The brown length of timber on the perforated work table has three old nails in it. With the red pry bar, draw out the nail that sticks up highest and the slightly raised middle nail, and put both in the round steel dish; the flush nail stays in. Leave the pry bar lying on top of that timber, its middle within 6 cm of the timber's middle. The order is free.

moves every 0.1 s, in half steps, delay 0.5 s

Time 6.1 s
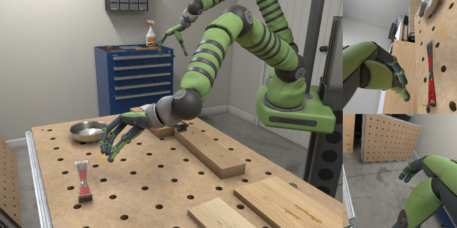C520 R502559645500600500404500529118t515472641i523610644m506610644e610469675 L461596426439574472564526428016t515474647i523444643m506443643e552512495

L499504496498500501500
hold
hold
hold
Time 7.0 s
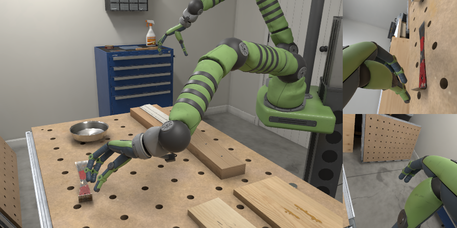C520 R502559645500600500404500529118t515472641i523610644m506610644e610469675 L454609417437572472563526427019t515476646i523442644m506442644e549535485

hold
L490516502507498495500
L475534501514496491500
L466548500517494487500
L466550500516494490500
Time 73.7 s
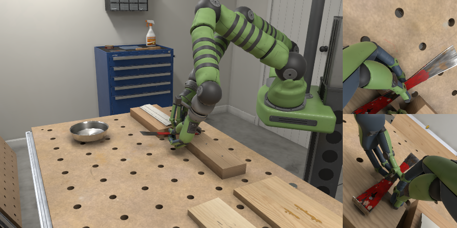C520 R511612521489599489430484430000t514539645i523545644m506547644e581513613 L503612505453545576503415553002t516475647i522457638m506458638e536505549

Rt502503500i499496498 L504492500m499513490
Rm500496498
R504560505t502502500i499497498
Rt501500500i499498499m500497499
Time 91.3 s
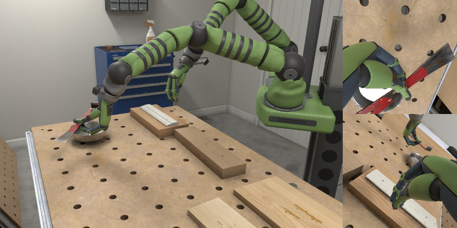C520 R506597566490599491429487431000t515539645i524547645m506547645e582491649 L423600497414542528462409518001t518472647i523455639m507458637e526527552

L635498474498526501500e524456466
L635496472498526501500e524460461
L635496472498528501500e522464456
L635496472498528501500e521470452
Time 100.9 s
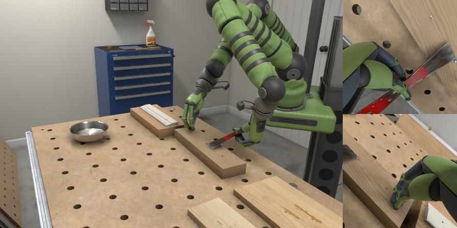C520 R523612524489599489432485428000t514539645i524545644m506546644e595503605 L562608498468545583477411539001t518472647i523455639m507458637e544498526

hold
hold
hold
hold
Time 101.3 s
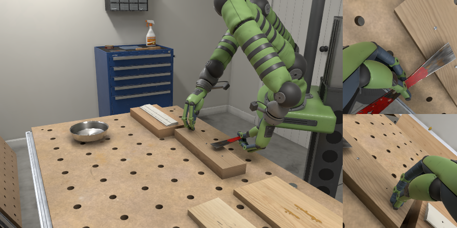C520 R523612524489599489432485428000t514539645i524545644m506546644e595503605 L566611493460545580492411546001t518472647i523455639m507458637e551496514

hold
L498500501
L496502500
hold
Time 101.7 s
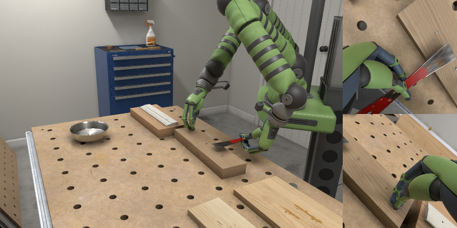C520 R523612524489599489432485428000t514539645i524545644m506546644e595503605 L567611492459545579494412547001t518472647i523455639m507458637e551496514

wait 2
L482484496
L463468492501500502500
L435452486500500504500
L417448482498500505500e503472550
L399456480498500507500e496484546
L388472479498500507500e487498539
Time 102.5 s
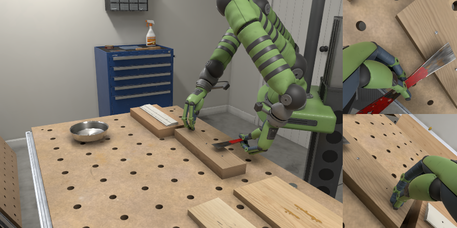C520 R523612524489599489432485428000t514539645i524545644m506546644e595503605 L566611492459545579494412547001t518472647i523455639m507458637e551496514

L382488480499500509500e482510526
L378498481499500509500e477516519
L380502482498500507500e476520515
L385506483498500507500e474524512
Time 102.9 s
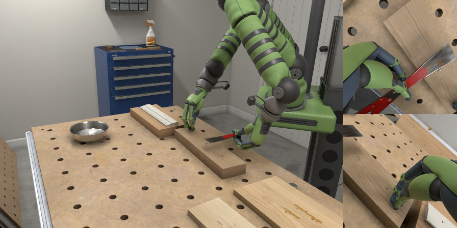C520 R523612524489599489432485428000t514539645i524545644m506546644e595503605 L558605490459545579496412547001t518472647i523455639m507458637e552492519

L397516487498500507500e474530505
L414528491498500507500e473534501
L439542497
L461548499
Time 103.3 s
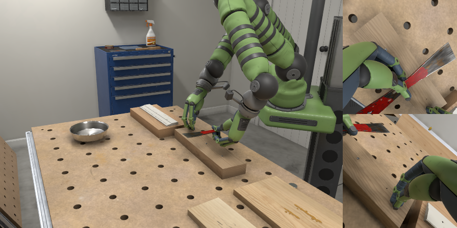C520 R523612524489599489432485428000t514539645i524545644m506546644e595503605 L538601487457544579500412548001t518472647i523455639m507458637e549493525

L482548502
L492540501
L496524501
L498512501
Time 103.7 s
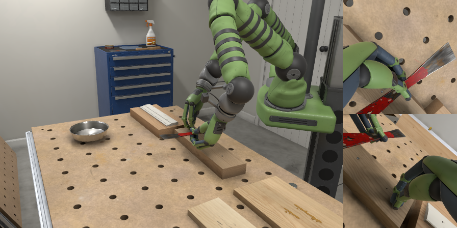C520 R523612524489599489432485428000t514539645i524545644m506546644e595503605 L519605484456543579504413549001t518472647i523455639m507458637e543499526

hold
hold
hold
L504496499494498507500
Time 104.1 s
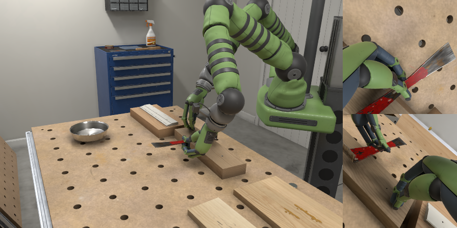C520 R523612524489599489432485428000t514539645i524545644m506546644e595503605 L515612484455542579504413549001t518472647i523455639m507458637e541504524

L508494497492498514500
Rt502506500 L508496497
Rt502505500 L506502498
L500508500501500497500
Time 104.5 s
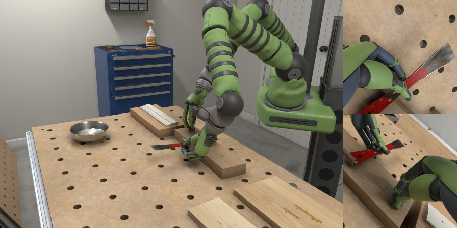C520 R523612524489599489432485428000t514539645i524545644m506546644e595503605 L515613484455542579504413549001t518472647i523455639m507458637e540504524

L498512501502500493500
L496510500504500492500e487516505
hold
L497502497
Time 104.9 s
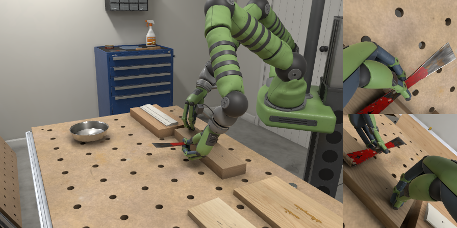C520 R523612524489599489432485428000t514539645i524545644m506546644e595503605 L516613484452542577509415552001t518472647i523455639m507458637e542503523

Rt502506500 L497502499
L497502499499500498500
hold
L500502500
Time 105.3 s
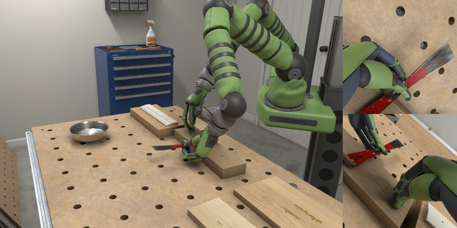C520 R523612524489599489432485428000t514539645i524545644m506546644e595503605 L515614484453543577506414551001t518472647i523455639m507458637e540505523

L503502501
hold
hold
hold
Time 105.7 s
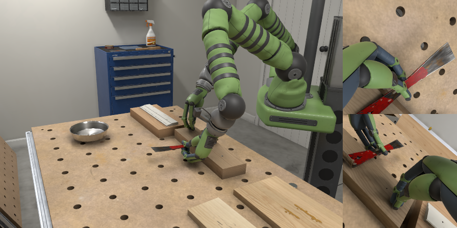C520 R523612524489599489432485428000t514539645i524545644m506546644e595503605 L515615483454543577505414551001t518472647i523455639m507458637e540505524

L497498499
L495496498
L495486498495500510500
L497474499491500521500
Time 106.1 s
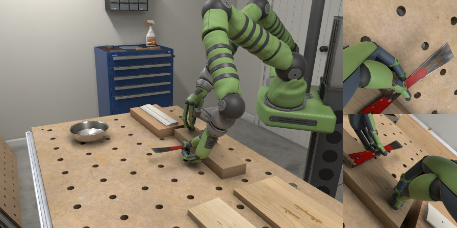C520 R523612524489599489432485428000t514539645i524545644m506546644e595503605 L515615484454543577505414551001t518472647i523455639m507458637e540505524

L503464501486500533500
Rt502505500 L503462501483500536500
L503468503486500531500
Rt502504500 L503478501489500521500
L501498502499500503500e499502503
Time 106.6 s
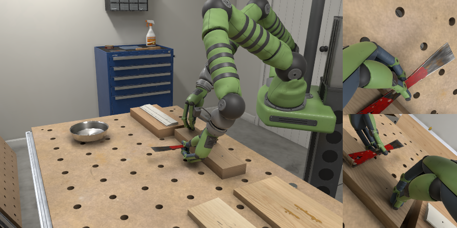C520 R523612524489599489432485428000t514539645i524545644m506546644e595503605 L515614483453543577507415552001t518472647i523455639m507458637e540505523

L497518499506500487500
L495530498511500479500
L495532498511500477500
Rt502505500 L497528499509500479500
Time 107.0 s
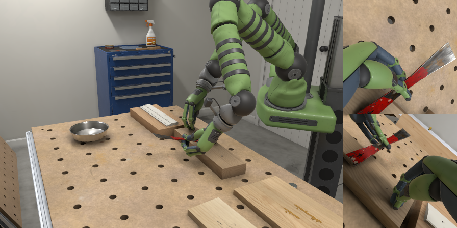C520 R523612524489599489432485428000t514539645i524545644m506546644e595503605 L515608483445540573524423560001t518473647i523455639m507458637e547497521

L499522498506500483500
hold
L502506499
L500500500501500497500
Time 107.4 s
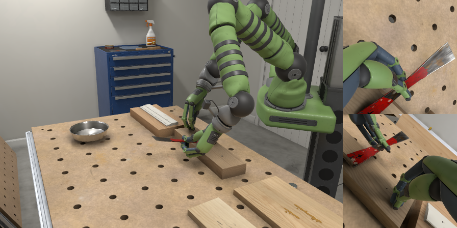C520 R523612524489599489432485428000t514539645i524545644m506546644e595503605 L515612483448541575517419556001t518473647i523455639m507458637e543501522

L498500501502500495500
L496498500504500492500
L494498500504500492500
L493496498
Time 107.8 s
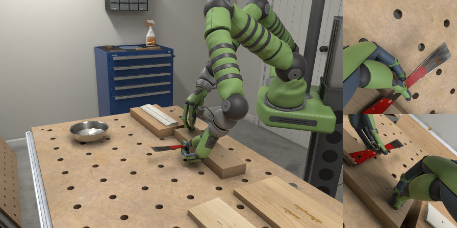C520 R523612524489599489432485428000t514539645i524545644m506546644e595503605 L515615483451542576511416554001t518473647i523455639m507459637e541504522

L493496498
L495496498
hold
hold
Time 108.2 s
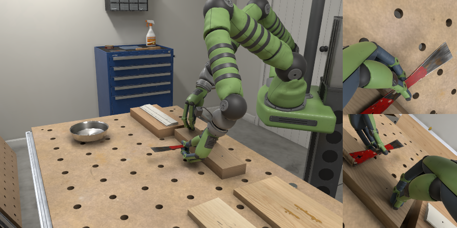C520 R523612524489599489432485428000t514539645i524545644m506546644e595503605 L515615483452543577508415552001t518473647i523455639m507459637e541504523

hold
L508498504498500505500
L515496507496500512500
L515496507497500514500
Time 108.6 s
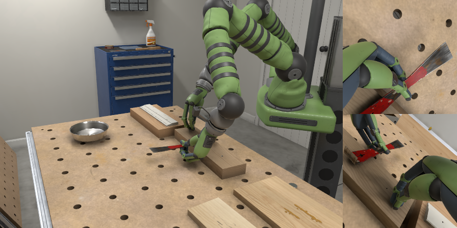C520 R523612524489599489432485428000t514539645i524545644m506546644e595503605 L513614483453543577507415552001t518473647i523455639m507459637e541504523

L510498505498500511500
L504502500499500503500
L500508500501500497500
L497508499502500495500
L495506498502500495500
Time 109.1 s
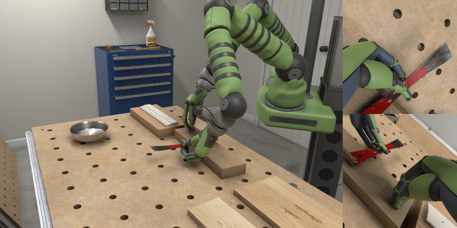C520 R523612524489599489432485428000t514539645i524545644m506546644e595503605 L515614484451542577511416553001t518473647i523455639m507459637e542503522

L495502498
L495502498
L497502499
L500502500501500497500
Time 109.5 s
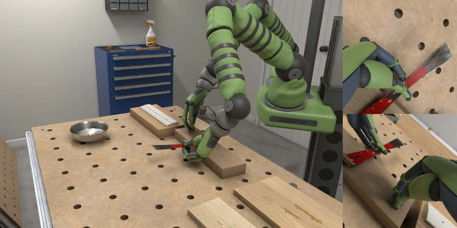C520 R523612524489599489432485428000t514539645i524545644m506546644e595503605 L515614484451541577512416553001t518473647i523455639m507459637e542503521

L501502502
L501502502
hold
hold
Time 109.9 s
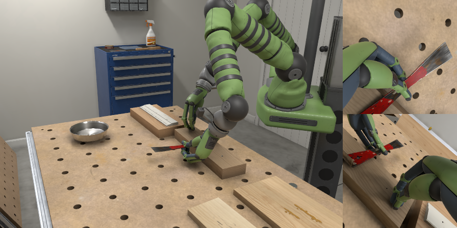C520 R523612524489599489432485428000t514539645i524545644m506546644e595503605 L515615483451542577511416553001t518473647i523455639m507459637e542504521

hold
L500500500498500501500
L498500501
L497498499497500503500e498502505
L496494500496500506500
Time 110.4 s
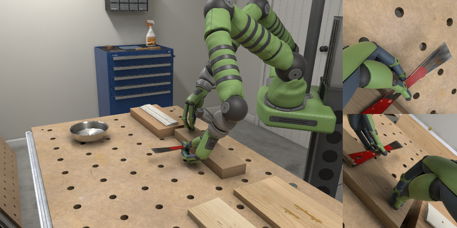C520 R523612524489599489432485428000t514539645i524545644m506546644e595503605 L515615483452542577510415552001t518473647i523455639m507459637e541504521

L498484501493500515500
L501474502487500524500
Rt502504500 L504466500485500533500
L505464502483500534500
Ri499496498 L505468502486500531500
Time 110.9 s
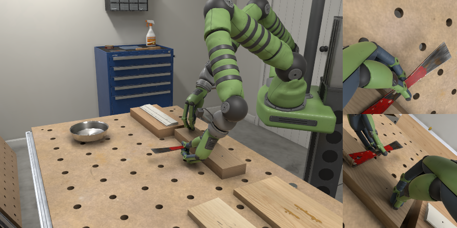C520 R523612524489599489432485428000t514539645i524545644m506546644e595503605 L515615483451542577511416553001t518473647i523455639m507459636e541504522

L503476503489500523500
L503486501
Rt502503500m500497498
Ri498497499
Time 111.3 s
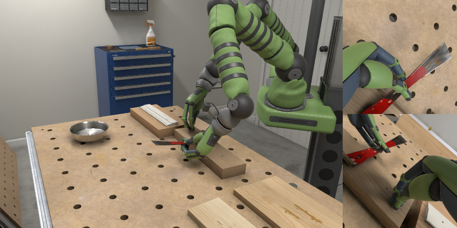C520 R523612524489599489432485428000t514539645i524545644m506546644e595503605 L515611483445540573524423560001t518473647i523455639m507459636e546499520

hold
Rt502505500i498496498m499496498
Rt502507500i499494497m499495498
Rt502508500 L497506499502500495500
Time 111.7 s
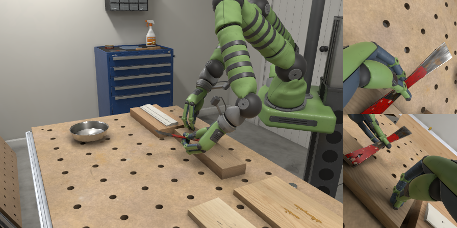C520 R523612524489599489432485428000t514539645i524545644m506546644e595503605 L515608484441537571531429563001t518473647i523455639m507459636e548497519

L495518498507500485500
Rt502504500i498497498m500496498 L492528496512500474500
Ri498497499 L494532496513500472500e470530511
Rt502505500i498496498 L497530497512500474500
Rt502509499i498493497m500495497 L500524500509500479500
Rt502508500i498494498m500495498 L501518502505500485500
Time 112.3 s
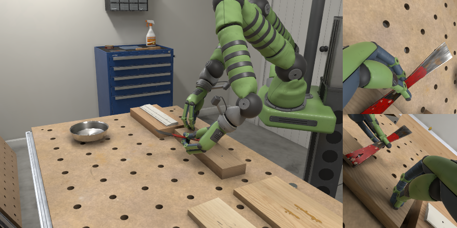C520 R523612524489599489432485428000t513539645i524544644m506546644e595503605 L515608484441537572531429563001t518473647i523455639m507459636e548497519

Rt502507500
Rt502504500i499496498m500496498
L498500501502500499500
Rt502505500 L496500501
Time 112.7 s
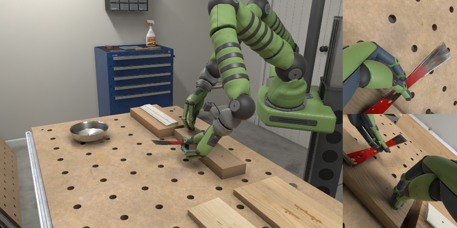C520 R523612524489599489432485428000t513539645i523545644m506546644e596503604 L515612483447540574520421558001t518473647i523455639m507459636e544501520

Rt502506500i499495498 L496500500501500497500
L493498498
L492496496
Rt502504500i499497498 L492494496
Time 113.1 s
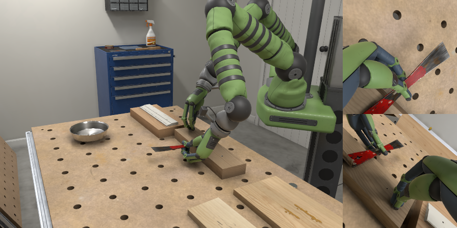C520 R523612524489599489432485428000t513539645i523544644m506546644e596503604 L515615483449542575515418556001t519473647i523455639m507459636e542503521

Rt502503500m500497498 L493496498499500503500
hold
Rt502504500m500496498 L496498500
Rt502505500i498495498
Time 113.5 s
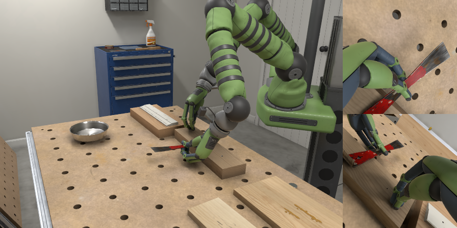C520 R523612524489599489432485428000t513539645i523544644m506546644e596503604 L515615483450542576514418555001t518473647i523455639m507459636e542503521

hold
hold
hold
L497498499497500503500
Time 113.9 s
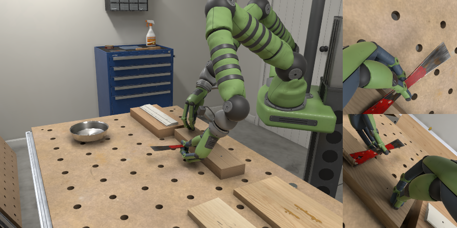C520 R523612524489599489432485428000t513539645i524545644m506547644e596503604 L514615483450542576515418555001t518473647i523455639m507459636e542503521

L500488500493500511500
L503478501489500521500
L505468502486500531500
L505464502483500536500
L508464504483500536500
L508464504485500533500e523480487
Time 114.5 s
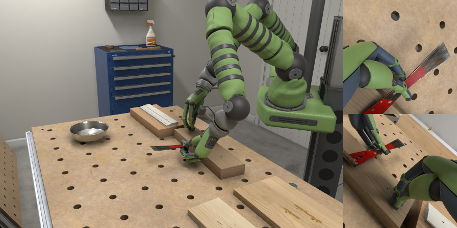C520 R523612524489599489432485428000t513539645i523545644m506547644e596503604 L514614483449542575516419556001t518473647i523455639m507459636e543502521

L506470504488500526500
L505476502492500518500
R500556506
hold
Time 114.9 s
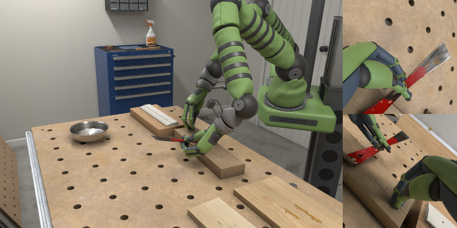C520 R523612524489599489432485428000t513539645i523545644m506547644e596503604 L515609483442539572529427562001t518473647i523455639m507459636e546498519

hold
hold
L500510500506500487500
L498522501514500476500
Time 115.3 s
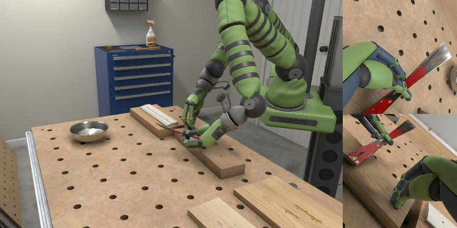C520 R523612524489599489432485428000t513539645i523545644m506547644e596503604 L515604484437535569539437567001t518473647i523455639m507459636e550495518

L496532500517500466500
L496534500517500464500
L495534498515500465500
L495534498514500467500
L496528500513500476500
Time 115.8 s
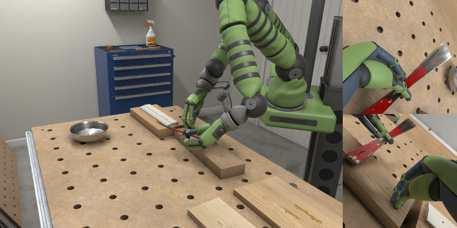C520 R523612524489599489432485428000t513539645i523545644m506547644e596503604 L516604483437535570539436567001t518473647i523455639m507459636e550495517

L497520499507500485500
L500512500505500490500
L499510498504500492500
L497506499
